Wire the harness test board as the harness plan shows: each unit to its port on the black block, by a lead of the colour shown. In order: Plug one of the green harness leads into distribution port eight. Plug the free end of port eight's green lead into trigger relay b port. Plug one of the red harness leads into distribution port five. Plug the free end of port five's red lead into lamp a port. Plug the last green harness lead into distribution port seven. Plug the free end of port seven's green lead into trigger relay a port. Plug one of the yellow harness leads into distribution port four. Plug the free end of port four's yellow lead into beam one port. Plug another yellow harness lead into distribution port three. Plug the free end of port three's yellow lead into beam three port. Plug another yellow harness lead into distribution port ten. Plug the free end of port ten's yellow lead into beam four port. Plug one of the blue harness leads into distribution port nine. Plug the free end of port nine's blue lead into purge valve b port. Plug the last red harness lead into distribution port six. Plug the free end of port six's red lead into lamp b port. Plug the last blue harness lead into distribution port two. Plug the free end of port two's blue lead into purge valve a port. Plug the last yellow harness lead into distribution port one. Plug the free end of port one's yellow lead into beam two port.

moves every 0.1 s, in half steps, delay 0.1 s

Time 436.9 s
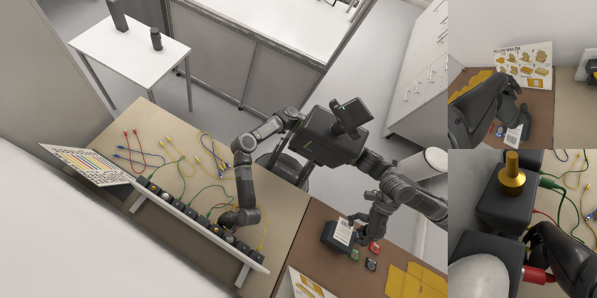C564 R523770273504587451430537561001t512535606i518557610m507546563r489544555l478542550e538711359 L633701270472596499495500600012t517472606i517434608m507457574r490460566l478461559e717684282

R498498499t505497500i500504496m499499508r500498508l501498506
R501498503t505492502i499509497m499501507r500498506
Rt504491503i499509498m500500503l500499503
R503494510t502492501i499508500m500500502r500500502l500500502
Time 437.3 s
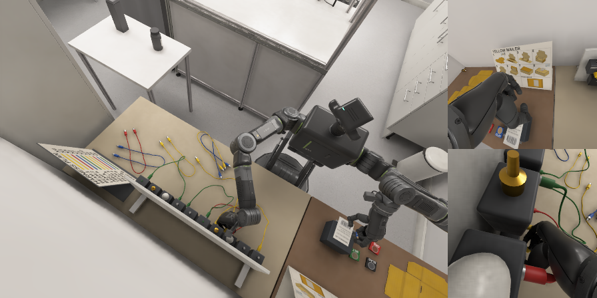C564 R523770273504587451430538561008t517531607i518562607m506545571r490541562l479540556e537710359 L632701269472596499495500600012t517472606i517434608m507457574r490460566l478461559e717684282

R507480522i499506500m500500502r500500502
R517460536t501498499m500500502l500500502
R532440553t500499499m500499503r500500502
R544432570t500500499i500498501m500499502
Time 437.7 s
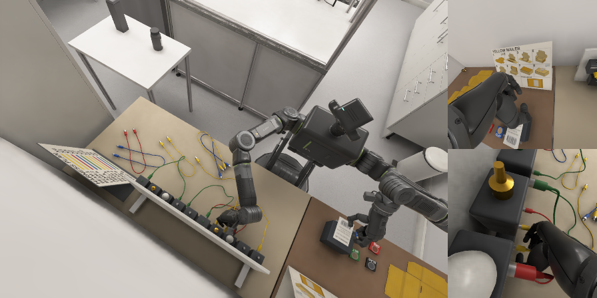C564 R525765277504587451430538561017t519525607i517569607m506545573r490541564l478540558e535706364 L632701269472596499495500600012t517472606i517434608m507457574r490460566l478461559e717684282

R550432583t499501499i500497501r500499501l501499501
R553436586
R554438588t499502500i500498500e484458564
R553440586
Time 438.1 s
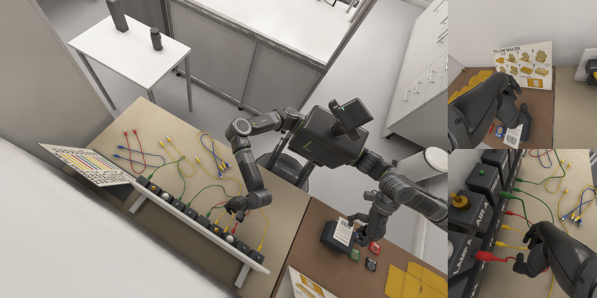C564 R534753292504587450430538560014t518526606i517567608m506544574r490540566l479539559e530699377 L632701270472596499495500600012t517472606i517434608m507457574r490460566l478461559e717684282

R549446580
R542456567
R527472543
hold
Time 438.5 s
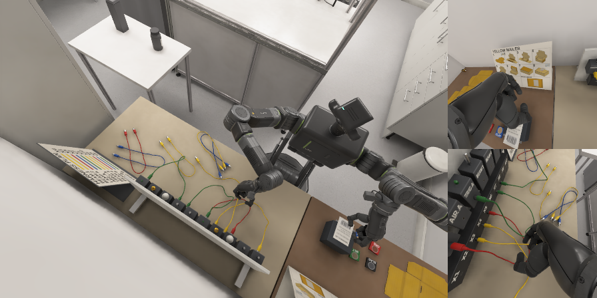C564 R543744306504587450430538560013t517527606i517566608m506544574r490540566l479539559e529694386 L632701270472596499495500600012t517472606i517434608m507457574r490460566l478461559e717684282

hold
hold
hold
hold
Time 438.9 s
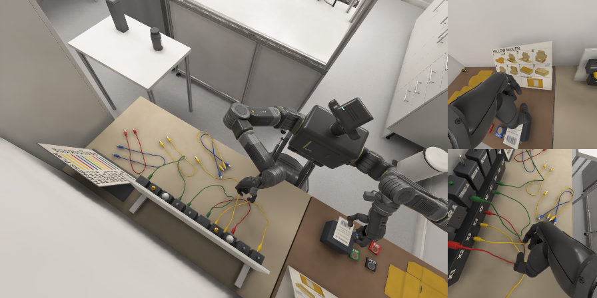C564 R544743307504587451430538561013t517527606i517566608m506544574r490540566l479539559e529694386 L632701269472596499495500600012t517472606i517434608m507457574r490460566l478461559e717684282

R505488504501492503500
R507476504502484507500
R511462506503474510500
R510456508504468512500
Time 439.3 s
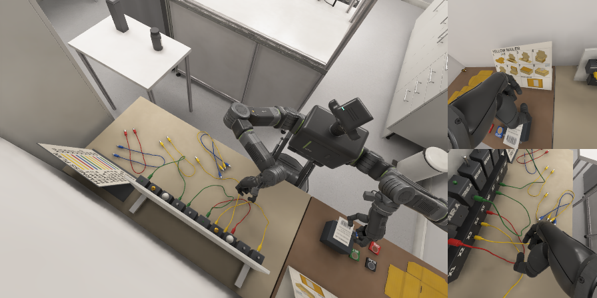C564 R544741307505587452425536556013t517527606i517566608m506544574r490540566l479539559e529692387 L632701269472596499495500600012t517472606i517434608m507457574r490460566l478461559e717684282

R512452508506462513500
R513452506506462515500
R514452507504462514500
R514452507504462514500
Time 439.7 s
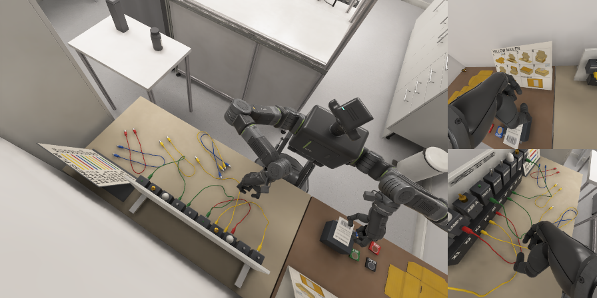C564 R547732309509590457411527537013t517527606i517566608m506544574r490540566l479539559e530689389 L632701269472596499495500600012t517472606i517434608m507457574r490460566l478461559e717684282

R514452509504462512500
R514450507506462513500
R513452506506462513500
R514450507504462514500e509480518
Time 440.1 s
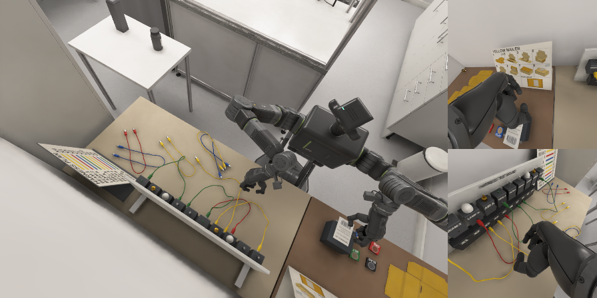C564 R549723310511592462403518515013t517527606i517566608m506544574r490540566l479539559e531686392 L632701269472596499495500600012t517472606i517434608m507457574r490460566l478461559e717684282

R514450507504462514500
R516448510504462514500
R516448510506462513500
R518448510504462512500
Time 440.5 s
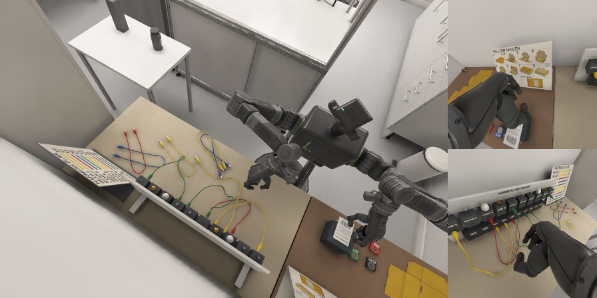C564 R552714312512594468401509490013t517527606i517566608m506544574r490540566l479539559e532683396 L632701269472596499495500600012t517472606i517434608m507457574r490460566l478461559e717684282

R520446509504464512500
R522446510502466511500
R523452512503472510500
R521460512502480507500
